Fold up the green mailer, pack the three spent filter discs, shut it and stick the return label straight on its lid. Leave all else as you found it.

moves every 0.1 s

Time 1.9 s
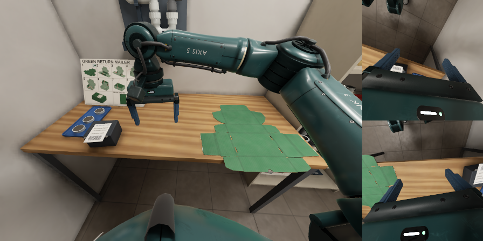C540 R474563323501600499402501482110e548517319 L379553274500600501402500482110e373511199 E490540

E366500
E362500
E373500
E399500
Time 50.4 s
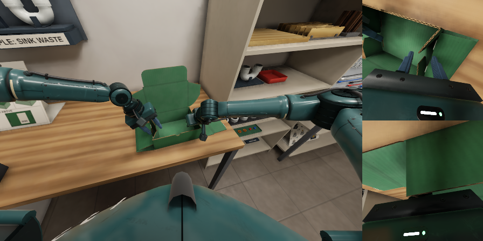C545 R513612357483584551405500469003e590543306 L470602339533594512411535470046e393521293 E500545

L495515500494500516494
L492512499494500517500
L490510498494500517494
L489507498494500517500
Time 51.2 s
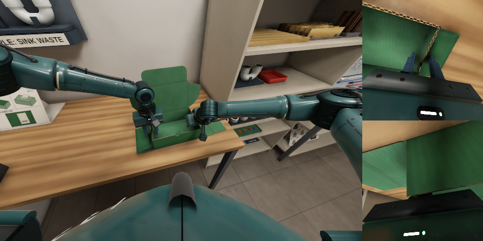C545 R512612357483584551405500469003e590543306 L465607337496600499406496467034e409519303 E500545

L500501501500500500466
hold
hold
hold
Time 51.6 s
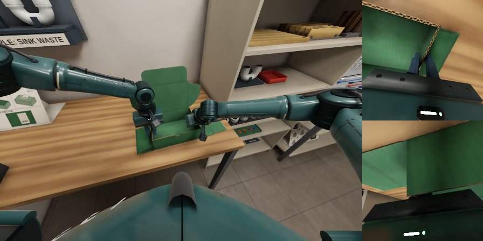C545 R512612357483584551405500469003e590543306 L465607338496600499406496467015e409519303 E500545

hold
L499504500
hold
hold
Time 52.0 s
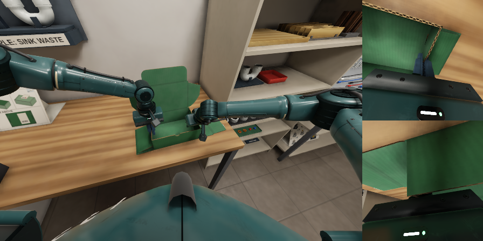C545 R512612357483584551405499469003e589543306 L466606338498600500405498468003e409519303 E500545

hold
L496505499500500499500
L496504499501500496500
L495504498502500494500
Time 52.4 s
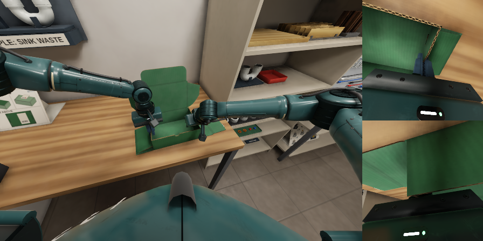C545 R512612357483584551405500469003e589543306 L465606337501600501405501468003e407519302 E500545

L495504499502500492500
L495504499502499494500
L496504500501499497500
L495504500499500502500
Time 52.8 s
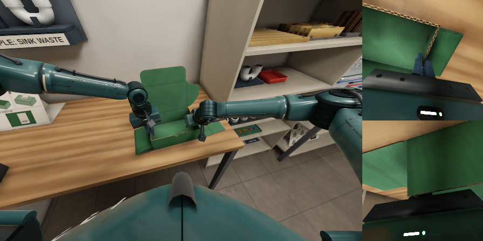C545 R511612357483584551405499469003e589543306 L465606337505600502405506468004e403519300 E500545

L494505499498500506500
L494510499498499505500
L494514499
L494518499
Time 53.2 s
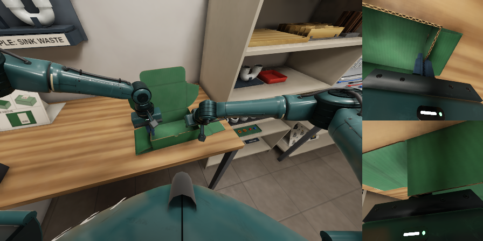C545 R511612357483584551405500469003e589543306 L465607337500600501405501468003e406519302 E500545

L493521499
L493522499
hold
R501508500
hold
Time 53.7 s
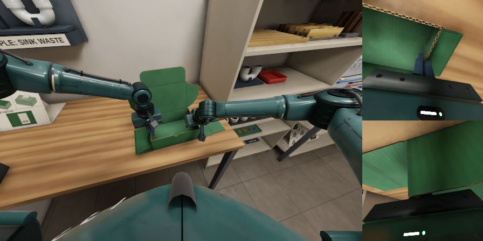C545 R511612358483585551405500469003e588543307 L465608338500600501405500467003e406520303 E500545

hold
hold
L493518499
L493513499
L493508499
